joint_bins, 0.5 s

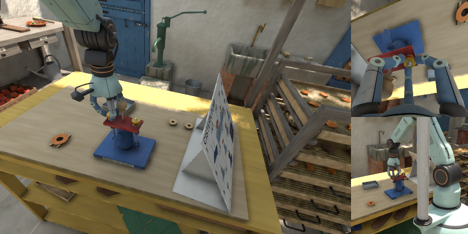R joints -8 24 107 -1 45 -34, 468 62 181, 0 0 -100, 74 67 0, 22, tips 0 -18 144, 14 13 144, -19 7 145. Torso joints 314. Base. Camera 85 -206 547, 77 10 -63, 21 -97 11

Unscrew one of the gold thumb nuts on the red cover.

128 128 128 128 128 104 13 127 128 128 130 126 128 128 129 128 128 128 128 128
